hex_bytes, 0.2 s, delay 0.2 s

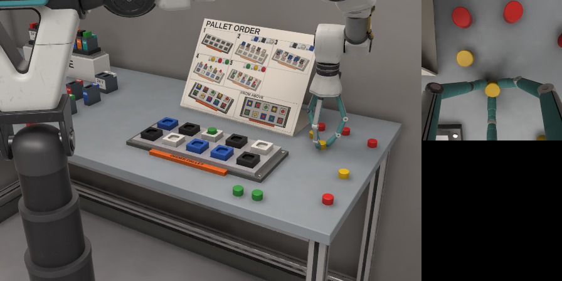R 295 658 1283, 0 100 0, 47 0 -88, 21, tips 0 -15 199, 15 9 199, -16 10 199. Base. Camera 675, -1 45 89, 100 2 0

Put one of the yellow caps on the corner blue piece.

71E72C6A6800800800F6A800800800800800800800800800800800800
